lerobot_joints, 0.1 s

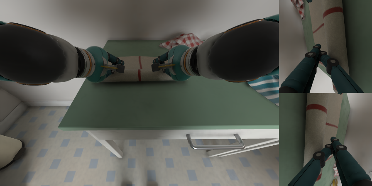R joints 66 49 -89 118 2 -64 94, 488 -79 843, 77 25 -59, 56 19 81, 0, tips 0 21 143, 12 23 158, -12 23 158. L joints 60 50 -84 119 1 -63 90, 486 84 842, 77 -25 -58, -55 18 -81, 0, tips 0 -20 143, 12 -21 158, -12 -22 158. Torso joints 487. Base. Head 0 49. Camera 186 0 1041, 66 0 -75, 0 -100 0
{"right_j1.pos": 65.7, "right_j2.pos": 49.3, "right_j3.pos": -89.4, "right_j4.pos": 118.3, "right_j5.pos": 1.6, "right_j6.pos": -63.5, "right_j7.pos": 94.1, "right_grip.pos": 0, "right_thumb_x.pos": 0.0, "right_thumb_y.pos": 21.4, "right_thumb_z.pos": 142.5, "right_index_x.pos": 11.5, "right_index_y.pos": 22.6, "right_index_z.pos": 157.7, "right_middle_x.pos": -11.5, "right_middle_y.pos": 22.6, "right_middle_z.pos": 157.7, "left_j1.pos": 60.3, "left_j2.pos": 50.0, "left_j3.pos": -84.0, "left_j4.pos": 118.9, "left_j5.pos": 0.6, "left_j6.pos": -63.4, "left_j7.pos": 89.5, "left_grip.pos": 0, "left_thumb_x.pos": 0.0, "left_thumb_y.pos": -20.2, "left_thumb_z.pos": 143.0, "left_index_x.pos": 11.5, "left_index_y.pos": -20.9, "left_index_z.pos": 157.6, "left_middle_x.pos": -11.5, "left_middle_y.pos": -22.1, "left_middle_z.pos": 157.6, "t1.pos": 486.7, "forward.pos": 0.0, "left.pos": 0.0, "turn_left.pos": 0.0, "pan.pos": -0.1, "tilt.pos": 48.8}

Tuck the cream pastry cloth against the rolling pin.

{"right_j1.pos": 65.5, "right_j2.pos": 49.2, "right_j3.pos": -89.4, "right_j4.pos": 118.1, "right_j5.pos": 1.4, "right_j6.pos": -63.4, "right_j7.pos": 94.2, "right_grip.pos": 0, "right_thumb_x.pos": 0.0, "right_thumb_y.pos": 39.4, "right_thumb_z.pos": 126.5, "right_index_x.pos": 11.5, "right_index_y.pos": 10.5, "right_index_z.pos": 156.6, "right_middle_x.pos": -11.5, "right_middle_y.pos": 13.9, "right_middle_z.pos": 156.6, "left_j1.pos": 60.1, "left_j2.pos": 49.8, "left_j3.pos": -84.0, "left_j4.pos": 118.6, "left_j5.pos": 0.3, "left_j6.pos": -63.2, "left_j7.pos": 89.6, "left_grip.pos": 0, "left_thumb_x.pos": 0.0, "left_thumb_y.pos": -39.2, "left_thumb_z.pos": 125.0, "left_index_x.pos": 11.5, "left_index_y.pos": -11.4, "left_index_z.pos": 156.5, "left_middle_x.pos": -11.5, "left_middle_y.pos": -10.8, "left_middle_z.pos": 155.7, "t1.pos": 486.7, "forward.pos": 0.1, "left.pos": 0.0, "turn_left.pos": 0.0, "pan.pos": -0.3, "tilt.pos": 48.7}
